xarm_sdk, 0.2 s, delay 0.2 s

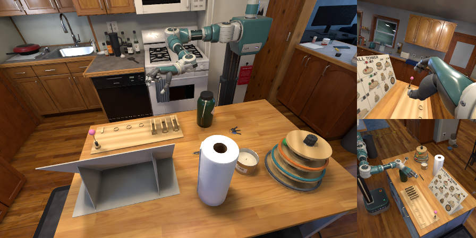R 450 -666 297, 47 -57 -67, -3 -77 63, 60, tips 15 10 124, 24 85 125, 7 84 125, -10 40 66, -22 39 59. Base. Camera 1144 -677 667, -76 12 -64, 19 98 -4
arm.set_servo_cartesian([450.4, -665.6, 297.0, 136.8, -22.6, 17.6])
arm.set_gripper_position(530)
arm.move_thumb(14.7, 9.5, 124.4)
arm.move_index(24.2, 84.6, 125.4)
arm.move_middle(6.7, 84.3, 125.4)
arm.move_ring(-9.8, 39.8, 66.1)
arm.move_little(-21.6, 39.2, 59.3)
base.move(0.0, 0.0, 0.0)

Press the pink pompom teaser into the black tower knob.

arm.set_servo_cartesian([450.1, -665.9, 297.1, 136.8, -22.6, 17.6])
arm.set_gripper_position(533)
arm.move_thumb(14.8, 9.2, 124.4)
arm.move_index(24.2, 84.8, 125.4)
arm.move_middle(6.7, 84.4, 125.4)
arm.move_little(-21.5, 39.2, 59.3)
base.move(1.7, -76.6, -0.2)
